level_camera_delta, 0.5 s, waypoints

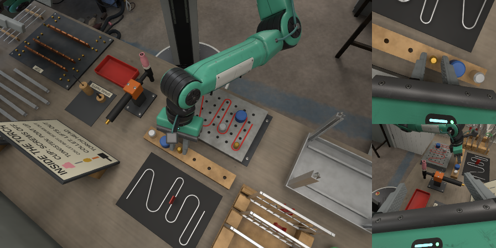R -388 324 436, 86 46 -22, -12 -22 -97, 110. L -72 585 177, -13 92 -37, -94 0 34, 28. Camera 1454, -8 92 39, 100 9 0

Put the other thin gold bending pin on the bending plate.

R500500500500500500500 L500515500500500500500
